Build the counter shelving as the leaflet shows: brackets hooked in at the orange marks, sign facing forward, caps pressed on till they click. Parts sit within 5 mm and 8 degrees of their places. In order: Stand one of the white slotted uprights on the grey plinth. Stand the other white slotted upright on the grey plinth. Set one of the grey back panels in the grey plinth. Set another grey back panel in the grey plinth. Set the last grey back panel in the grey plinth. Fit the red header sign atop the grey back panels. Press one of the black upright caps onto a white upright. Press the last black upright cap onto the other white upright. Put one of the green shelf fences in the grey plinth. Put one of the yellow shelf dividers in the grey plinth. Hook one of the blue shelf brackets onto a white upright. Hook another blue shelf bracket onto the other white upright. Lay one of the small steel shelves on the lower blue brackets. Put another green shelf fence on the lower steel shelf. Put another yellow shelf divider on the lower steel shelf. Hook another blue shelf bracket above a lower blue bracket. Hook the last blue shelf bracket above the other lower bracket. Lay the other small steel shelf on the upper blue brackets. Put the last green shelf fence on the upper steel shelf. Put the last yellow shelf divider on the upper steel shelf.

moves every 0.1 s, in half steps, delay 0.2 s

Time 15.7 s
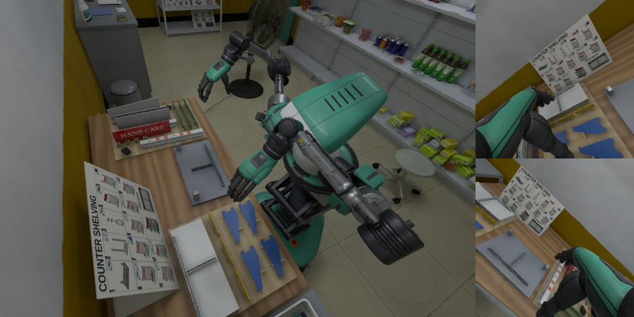C549 R489631448499600500417499444096t515488623i521606624m504606625r487607622l472604602e562628510 L518641346500600500583500556096t515512623i521394624m504394625r487393622l472396602e594614297

hold
R503496501 L503494501
R503484501e484500509 L503484501e491502497
R505472503e476492516 L503470503498500501500e487496498
R503458503499500503500e477478520 L503458503499500503500e490484501
R503452503e479466518 L503450503e493476504
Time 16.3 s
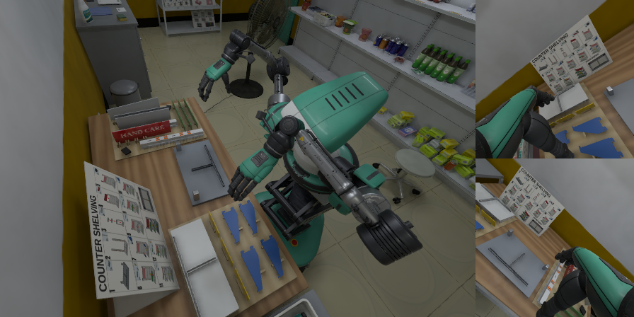C549 R490629448499600500417499444096t515488623i521606624m504606625r487607622l472604602e561628511 L519639346500600500583500556096t515512623i521394624m504394625r487393622l472396602e593615297

R504442501e475458515 L504442501e494472506
R502450499e481454513 L502448499e498468507
R500454500e487452513 L500452500e503466508
R500454500e489450512 L498452501e503462509
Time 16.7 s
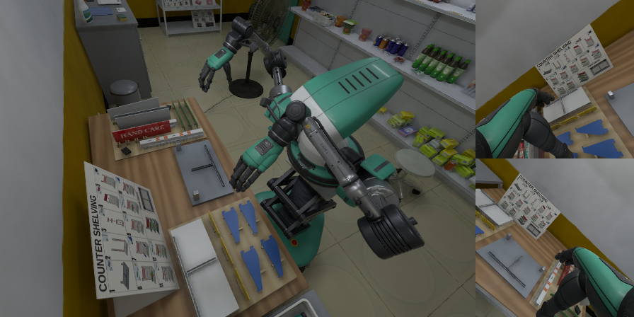C549 R491618449498600499417498444096t515488623i521606624m504606625r487607622l472604602e556622514 L519628346499600499583501556096t515512623i521394624m504394625r487393622l472396602e591610298

R500452500e491450509 L500452500e505462509
R500456500e492454509 L500458500e507464508
R499458498e492456507 L500460500e504466507
R499456498e490456508 L499458498e503468509
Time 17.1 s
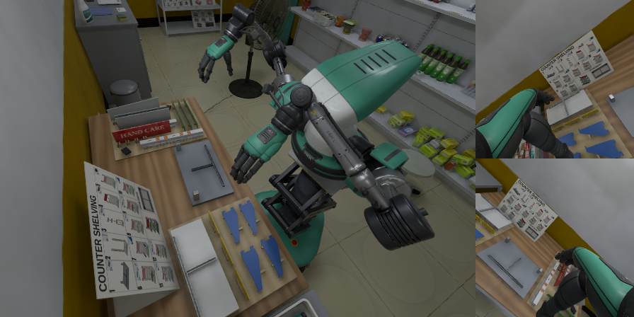C549 R490609449498600499417498444096t515488623i521606624m504606625r487607622l472604602e554612516 L519618346499600499583501556096t515512623i521394624m504394625r487393622l472396602e592602300

R500456500e492454507 L499456498e505466509
R500456500e492454507 L500456500e505464509
R499456498e491454505 L500456500e503464509
R499458498e491456505 L500458500e503468509
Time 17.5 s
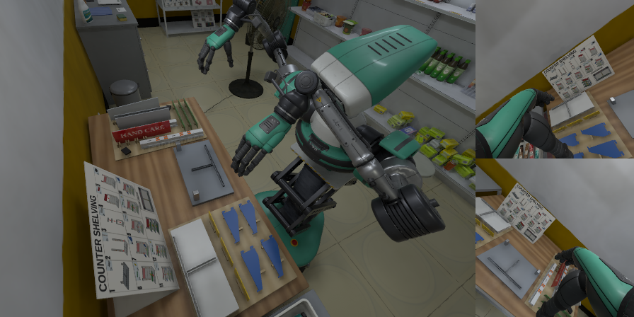C549 R490600449498600499417498444096t515488623i521606624m504606625r487607622l472604602e552603518 L519610346500600499583501556096t515512623i521394624m504394625r487393622l472396602e593595301

R497458499e491456503 L497458499e501470510
R497458499502500499500e491456503 L497458499e499470511
R497456499e487458500 L497458499e497474509
R499462498e488464502 L499464498e497480509
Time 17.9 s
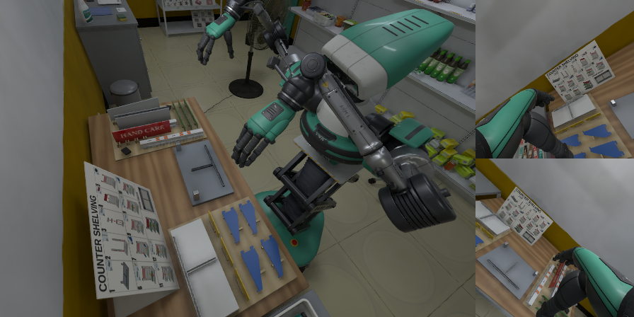C549 R490591449498600499417498444096t515488623i521606624m504606625r487607622l472604602e550594519 L519601346500600499583501556096t515512623i521394624m504394625r487393622l472396602e593589303

R499470498e496464506 L499472498499500498500e498484507
R497482499e499472504 L497484499e496494506
R499494498 Le491506505
R499502498 L499502498502500499500
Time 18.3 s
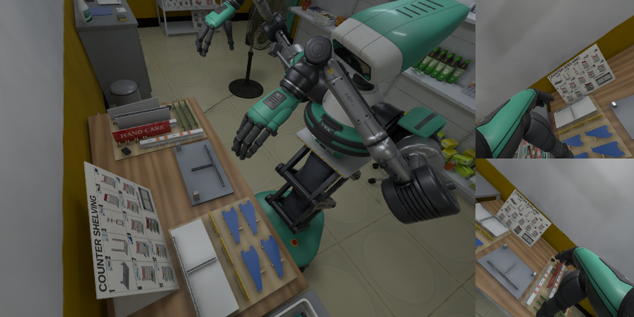C549 R489584449499600500417499444096t515488623i521606624m504606625r487607622l472604602e548586520 L519594346500600499583500556096t515512623i521394624m504394625r487393622l472396602e593584305

hold
R498496501499500498500 L499496498
hold
R503498501500500500500 B501500499
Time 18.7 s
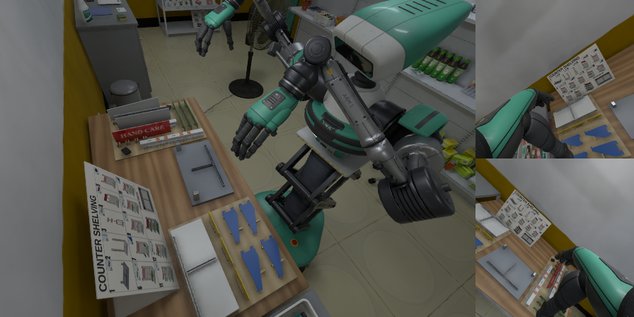C549 R489584448499600500417499444096t515488623i521606624m504606625r487607622l472604602e548585520 L518594346501600500583499556096t515512623i521394624m504394625r487393622l472396602e592585305

B506500494
B516499487
B526498480
B532497474
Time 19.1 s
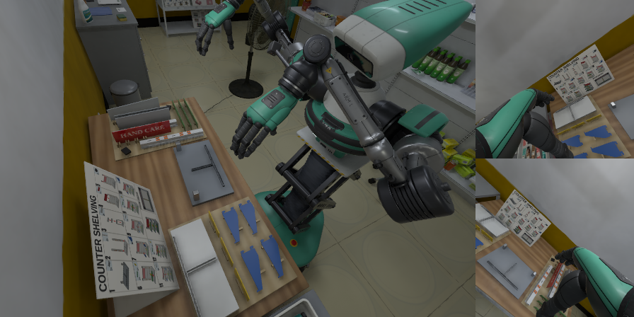C549 R489584449499600500416499445096t515488623i521606624m504606625r487607622l472604602e548585520 L517594346500600500584500555096t515512623i521394624m504394625r487393622l472396602e591585305

B536496471
R498498501 B536496470
B533497473
B526498478
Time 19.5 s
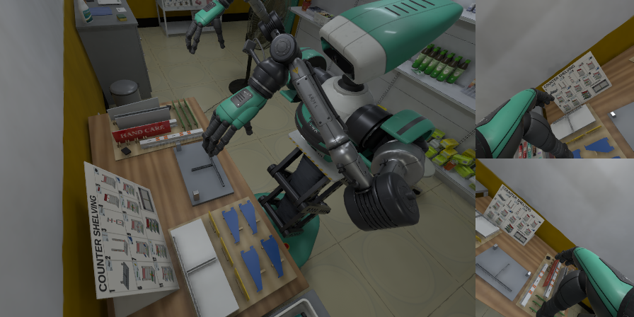C549 R479584451499600500413499451096t515488623i521606624m504606625r487607622l472604602e545585518 L500594346501600500587499549096t515512623i521394624m504394625r487393622l472396602e573585301

B518498485
hold
hold
hold
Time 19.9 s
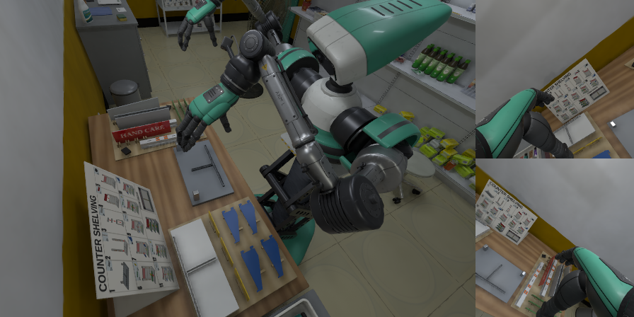C549 R473584454499600500410499456096t515488623i521606624m504606625r487607622l472604602e541585517 L487595348501600500590499544096t515512623i521394624m504394625r487393622l472396602e556585299

hold
hold
hold
hold
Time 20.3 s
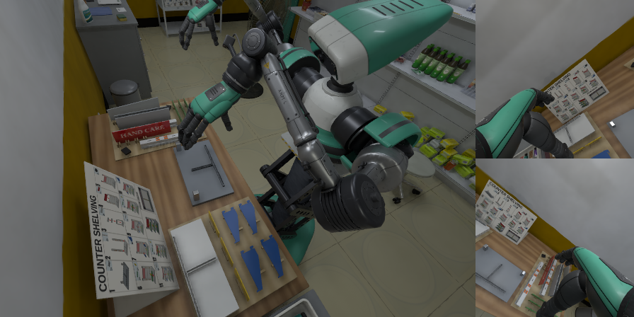C549 R474584455499600500410499456096t515488623i521606624m504606625r487607622l472604602e541585517 L489594349500600500590500544096t515512623i521394624m504394625r487393622l472396602e555585299

hold
R503502501500498500500 L506496498
R494520502500492500500t500506501i500494501m500494500r500494500l500496502 L517486488501504504500e523492482
R484542501500482500500t500511501i500489501m500488500r500488500l500491504 L534472474501508508500e547474465
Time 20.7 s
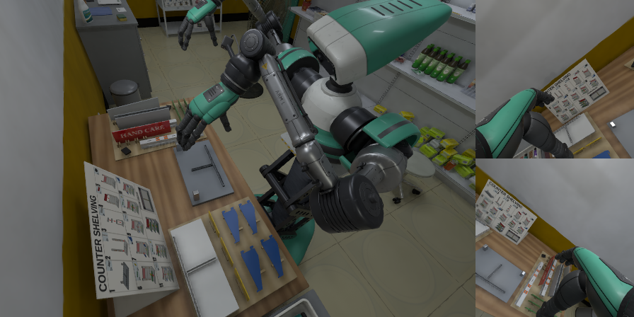C549 R473584455499600500410499456096t515488623i521606624m504606625r487607622l472604602e541585517 L488594349500600500590500544096t515512623i521394624m504394625r487393622l472396602e555585299

R473570503500470500500t500511501i500488501m500488500r500488500 L557454456500512513500e581466446
R467590503498460501500t500512500i500488500m500488500r500488500 L578444442501516515500e609466436
R464604506498456501500t500512500i500489500m500488500r500488500l501495503 L594450433504518518500e627490432
R461608504498454501500t500512500i500489500m500488500r500488500l501490503 L600464427504520520500
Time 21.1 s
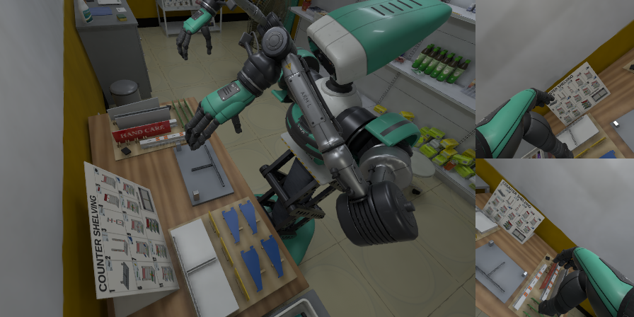C549 R469595455500600500418500443079t515499624i521593626m504594625r488594622l472596606e544586518 L496588342494600500592505538096t515512623i521394624m504394625r487393622l472396602e564581292

R460614505501452502500t500507500i500494500r500493500l501490503 L602484422503522522500
R457612504501450502500t500509500i500496500m500498500r500495500l500491501 L604496419503522522500
R458614506501450502500t500501500m500498500r500498500l500498500 L606502418503522520500
R458612506500452500500t500503500i500496500m500496500r500497500l500496500 L607500418503522520500
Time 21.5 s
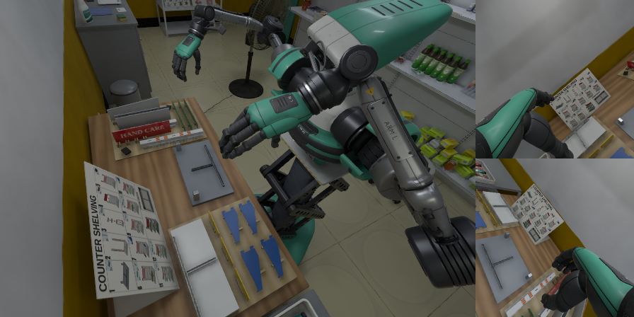C549 R461617456500600500441500419055t515512624i521581626m504581625r488582622l473586609e544589519 L515582328479598504595519525096t515512623i521394624m504394625r487393622l472396602e592584279

R460612507500452500500t500509499i500494499l500497500 L608500420503522520500
R460612507501450502500t501523496i500488498m500494499r500498500 L606504420503522522500e710534586
R460614507501450502500t500501500i500499500m500499500 L602516422503522522500
R458614506501452502500t500492501i500504501 L598532421505522522500
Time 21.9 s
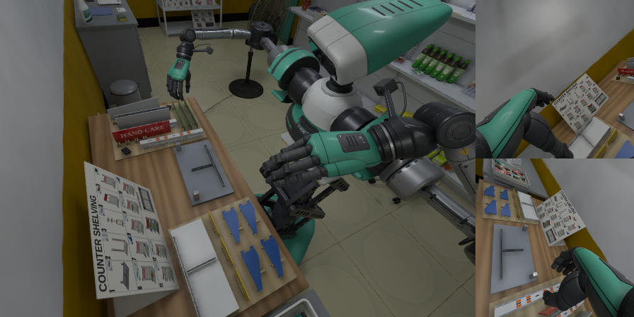C549 R452640457501600499473500404042t515520624i521576625m504578625r488579622l473581609e533594516 L536582311466594510594533510096t515512623i521394624m504394625r487393622l472396602e633595280

R457614504501452502500i500506501 L587558427504520518500
R457610504501450502500 L575580435503516516500
R459608503503452501500 L558602451502512512500
R460604505503454501500 L538614468501508508500
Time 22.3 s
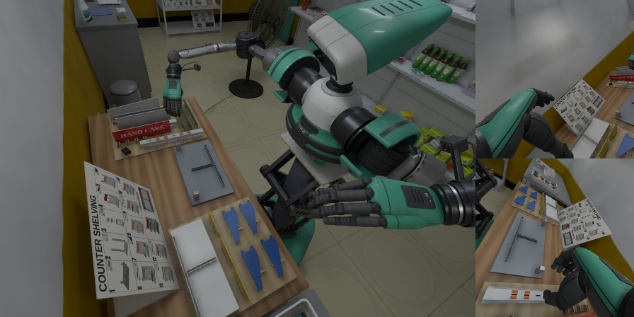C549 R444663458500600499507499400045t515517624i521577625m504577625r488578622l473580609e518603509 L555590297455588518589546498096t515512623i521394624m504394625r487393622l472396602e663605302

R468598504501464502500 L518618485
R478592503501474502500e456542437 L506608494e513528540
R488572502503486501500 L502584499
R494548500 L500558500
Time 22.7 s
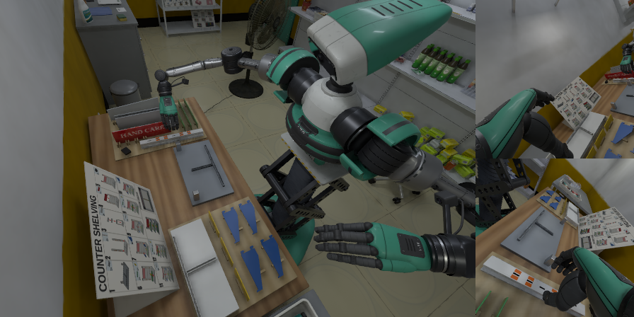C549 R436685459500600499535499406046t515516624i521577625m504577625r488578622l473580609e504615495 L561613291451585521586551494096t515512623i521394624m504394625r487393622l472396602e671615316

R501524502 L500530500
R501508502
hold
hold
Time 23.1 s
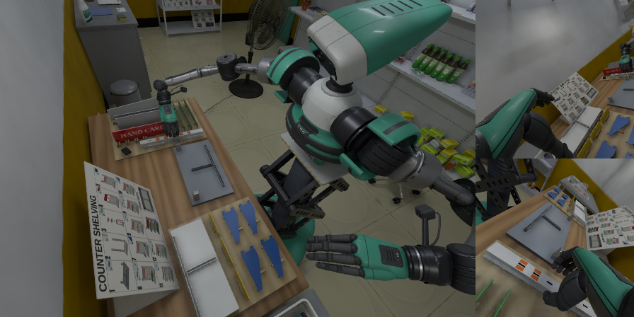C549 R435694459500600500539500408046t515516624i521577625m504577625r488578622l473580609e500620488 L561624291452585521586551494096t515512623i521394624m504394625r487393622l472396602e673618321

hold
hold
hold
R498498501
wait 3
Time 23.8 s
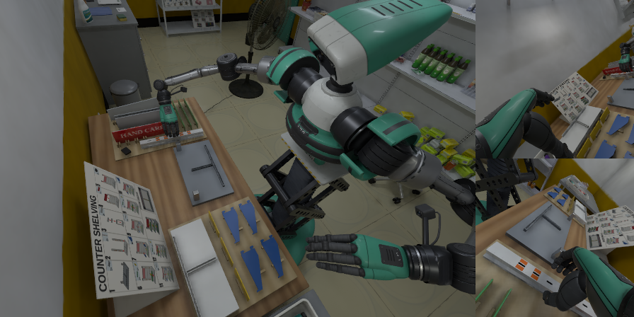C549 R435694459500600500539500408046t515516624i521577625m504577625r488578622l473580609e500620488 L561623291452585521586550494096t515512623i521394624m504394625r487393622l472396602e673618321

R496510495498500501500
R493522492
R494530494
R497530497 L500500500
R500528500
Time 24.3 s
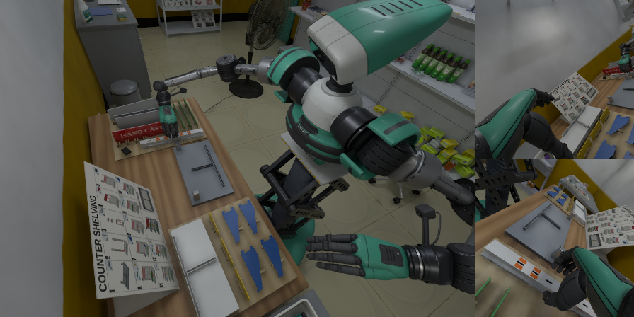C549 R434696458500600499539499408046t515516624i521577625m504577625r488578622l473580609e499621486 L561623291452585521586550494096t515512623i521394624m504394625r487393622l472396602e673618321

R500524500
hold
R500504500
hold
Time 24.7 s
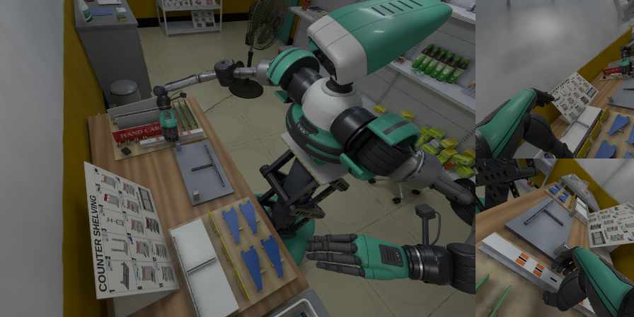C549 R434702458500600499539499408046t515516624i521577625m504577625r488578622l473580609e498624483 L561624291452585521586550494096t515512623i521394624m504394625r487393622l472396602e673618321

hold
Rt500506500i500495500m500495500r500495500l500496500
hold
Rt500506500i500495500m500495500r500495500l500496500
Rt500504500i500495500m500495500r500495500l500496500
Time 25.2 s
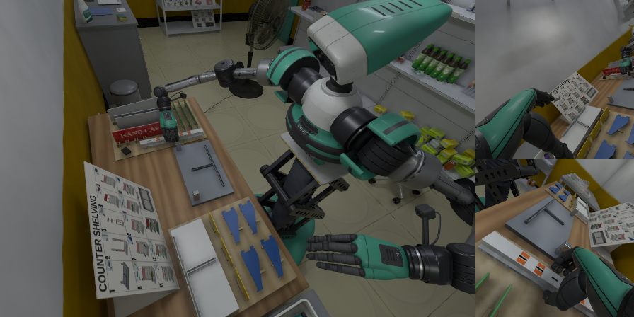C549 R434702458500600499538499408040t515519624i521575625m504574625r488575622l473578609e498625482 L561624291452585521586550494096t515512623i521394624m504394625r487393622l472396602e673618321

Rt500504500i500495500m500495500r500495500l500496500
Rt500504500i500495500m500495500r500495500l500496500
Rt500504500i500495500m500495500r500495500l500495500
Rt500504500i500495500m500495500r500495500l500495500
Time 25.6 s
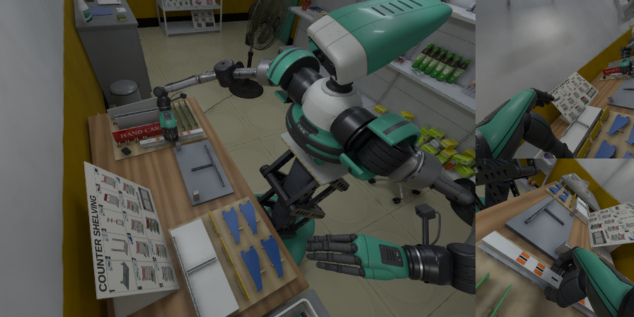C549 R434702458500600499538499408028t515525624i521568625m504568625r488569622l473573609e498625482 L561624291452585521586550494096t515512623i521394624m504394625r487393622l472396602e673618321

Rt500504500i500499500m500500499r500494500l500495500
Rt500507498i500496499m500498499r500498499l500493500
Rt501520494i500490497m500494498r500496499l500494500
Rt503532487i499483494m500490497r500494498
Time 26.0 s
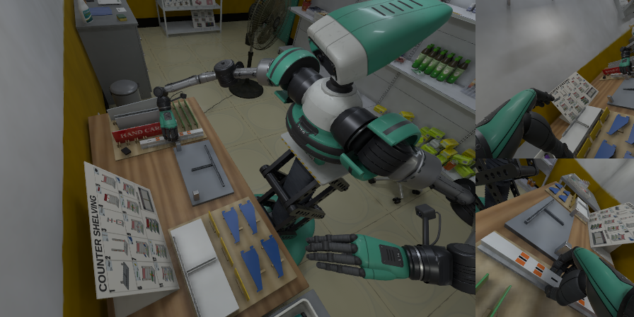C549 R434702457500600499539499408024t515527625i521566626m504566625r487565622l472567609e498625482 L561624291452585521586550494096t515512623i521394624m504394625r487393622l472396602e673618321

Rt504534485i499481493m500489496
Rt504535485i499480493m501489496r501494498l500499500
Rl500499500
hold
Rm500489496
R500486500
R500464500
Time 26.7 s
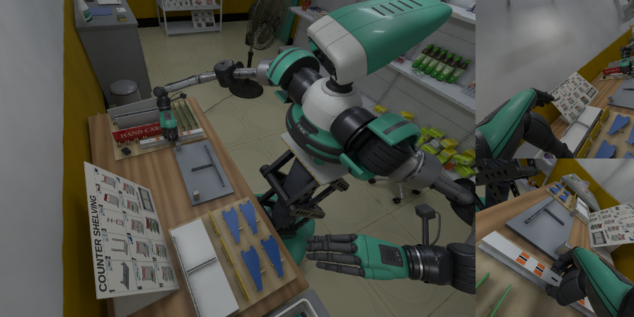C549 R434702458500600499539499408020t515529624i521564625m505565625r488565622l472561609e498625482 L561624291452585521586550494096t515512623i521394624m504394625r487393622l472396602e673618321

R501438496498502501500
R505416490497502503500
R517416469495500510500
R533430441492500520500e542452570
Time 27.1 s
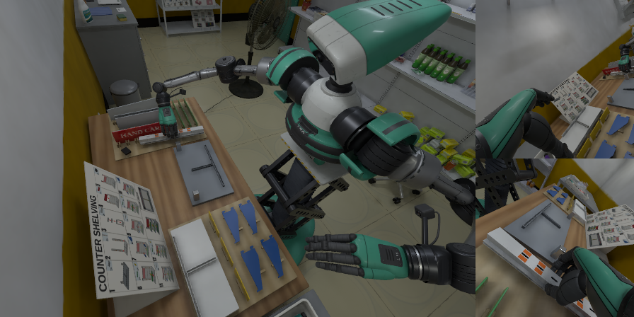C549 R434694457500600499538499408020t517530624i521565626m504564625r488563621l472561609e499622486 L561624291452585521586550494096t515512623i521394624m504394625r487393622l472396602e673618321

R547446415487500525500 L502500499
R554452402485500530500
R551456392482496534500
R542466385477494537500t501534484i499479492
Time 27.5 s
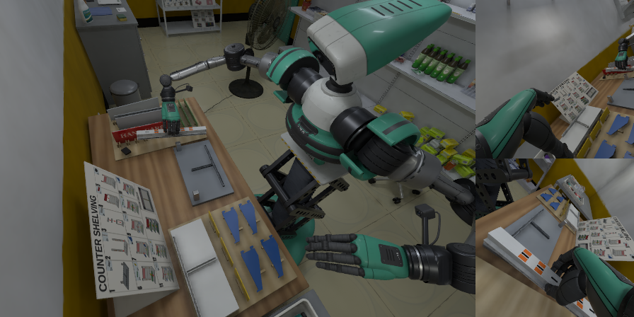C549 R440681444485599494538500408020t517530624i521565626m504564625r488563621l472561609e507613499 L561624291452585521586550494096t515512623i521394624m504394625r487393622l472396602e673618321

R531476378473490540500
R521488375472486543500
R517488374471486546500
R521486375469486546500t500533485
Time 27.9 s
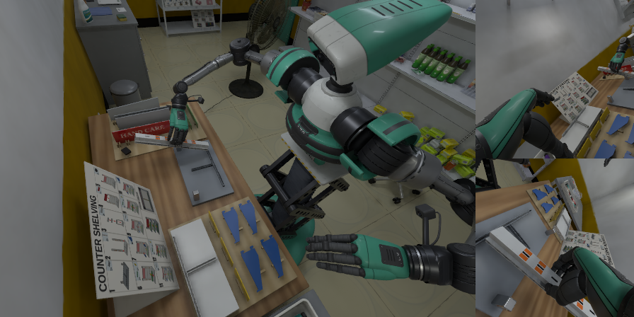C549 R447674420460589478543497410019t517530624i520565626m504564625r488563621l472561609e513609505 L561624291452585521586550494096t515512623i521394624m504394625r487393622l472396602e673618321

R531476378470488548500
R541468383470492550500e485520482
R538468405474496542500e486512484
R528474440480498530500t499533485
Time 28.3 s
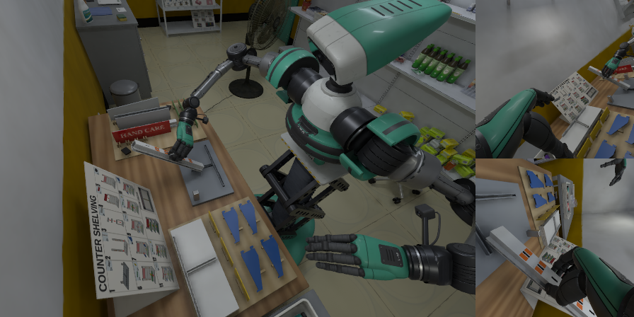C549 R451670395438566458552495415019t517530624i520565626m504564625r488563621l472561609e511614502 L561624291452585521586550494096t515512623i521394624m504394625r487393622l472396602e673618321

R517482469489500518500
R516486478492500513500
R518484473491498511500e496510495
R519486475493498511500e508534497
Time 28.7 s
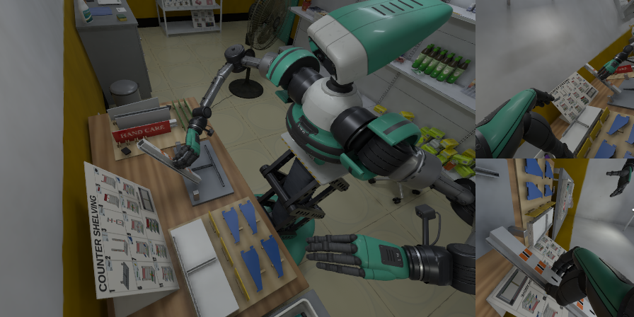C549 R456665383427548451554495416019t517530624i520565626m504564625r488563621l472561609e509615500 L561624291452585521586550494096t515512623i521394624m504394625r487393622l472396602e673618321

R518486477493500511500t498533485e516548499
R515486482494502513500e519548500
R515486480494502513500e518546496
R520484478492502513500e522552495
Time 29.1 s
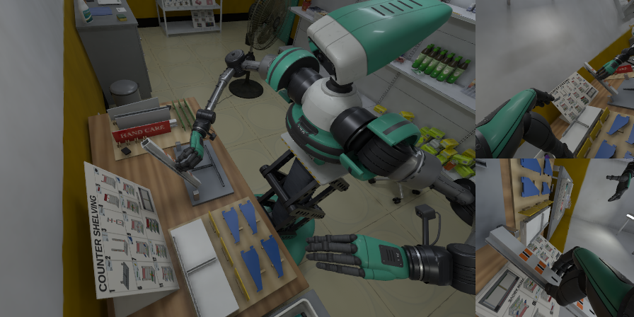C549 R459662378424541449554495416019t517530624i520565626m504564625r488563621l472561609e510620499 L561624291452585521586550494096t515512623i521394624m504394625r487393622l472396602e673618321

R530472475490504520500e538572494
R542466473487508525500e557594487
R546458472486510528500
R549460475485512530500
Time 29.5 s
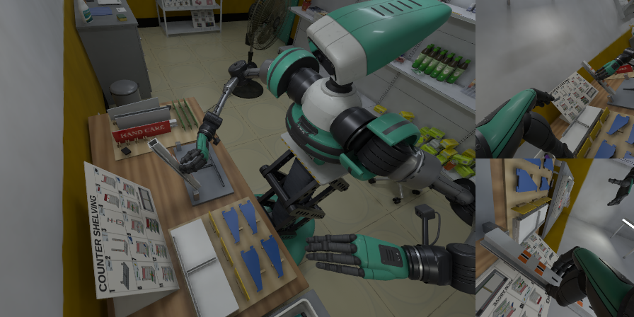C549 R464658374419529449553496415020t515529624i520564625m504564626r488565622l472561609e514632498 L561624291452585521586550494096t515512623i521394624m504394625r487393622l472396602e673618321

R560466484486518534500i500482493
R558480496488520534500
R537506503492514522500
R515526501
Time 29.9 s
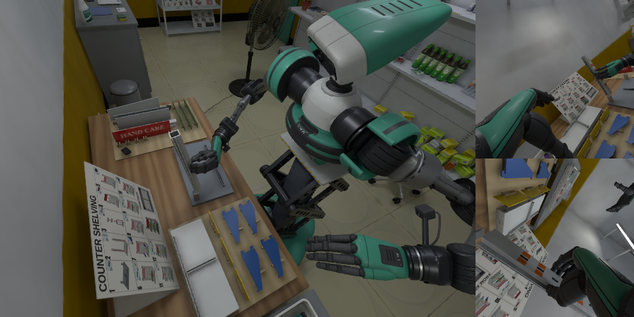C549 R474651371410506456544498410020t514529624i521564625m504564626r488565622l472561609e531652493 L561624291452585521586550494096t515512623i521394624m504394625r487393622l472396602e673618321

R502524499
R499508498500500500500
hold
hold
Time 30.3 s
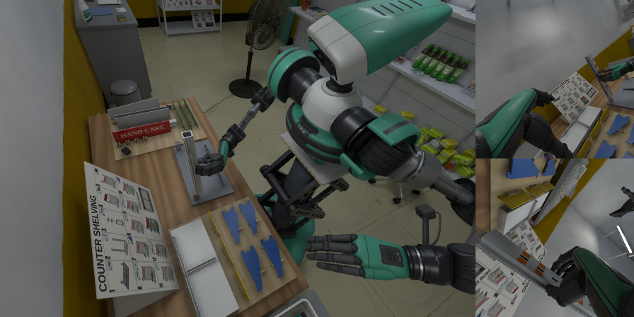C549 R476654371408500460540499408020t514529624i521564625m504564626r488565622l472561609e545660489 L561624291452585521586550494096t515512623i521394624m504394625r487393622l472396602e673618321

hold
R501498502499500504500
R497498503496498508500
R497498503494498508500
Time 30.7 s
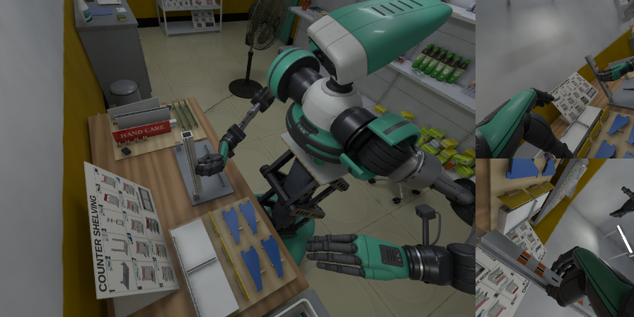C549 R477654371408500460540499408020t514529624i521564625m504564626r488565622l472561609e545661489 L562624291452585521586550494096t515512623i521394624m504394625r487393622l472396602e673618321

R497496503496498508500
hold
Rt502534485i499481493
hold
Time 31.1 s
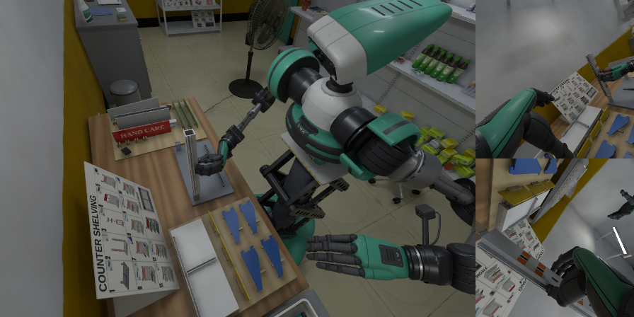C549 R476654372409494459541499409020t514529624i521564625m504564626r488565622l472561609e547661489 L561624291452585521586550494096t515512623i521394624m504394625r487393622l472396602e673618321

hold
R500508500498500501500
R500516500
R500520500
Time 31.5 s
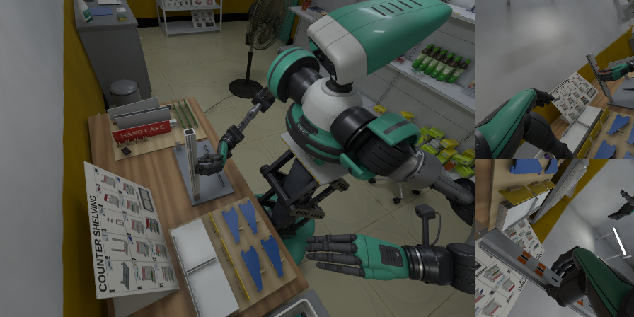C549 R476654372409494459541499409020t515529624i521564625m504564626r488564622l472561609e546661489 L561624291452585521586550494096t515512623i521394624m504394625r487393622l472396602e673618321

R500516500
hold
hold
hold
